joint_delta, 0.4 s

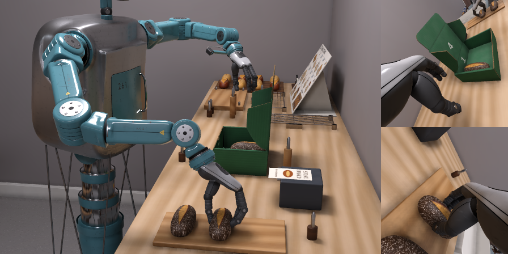R joints 55 49 -49 75 45 -57 3, 610 -417 38, 1 -28 -96, 97 22 -5, 35, tips 15 21 124, 21 70 125, 4 71 125. L joints 47 91 -41 123 96 -41 -9, 439 321 197, 15 -11 -98, -77 61 -18, 70, tips 15 -4 124, 21 -89 125, 4 -89 125. Torso joints 317. Base. Camera 958 -1477 593, -36 89 -28, 93 38 0

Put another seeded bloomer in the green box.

R542522517546525426496485t500503500i500498500m500498500 L500500500500500500500501t500500500i500500500m500500500
